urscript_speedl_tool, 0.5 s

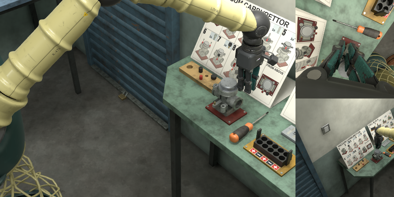R 284 915 1116, -1 100 1, -73 0 -68, 12. Camera 1051, -3 65 76, 100 5 0

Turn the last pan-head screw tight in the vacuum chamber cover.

speedl(in_tool([-0.018, -0.037, -0.001, 0.00, 0.01, -1.88]), a=5)
rq_move(223)
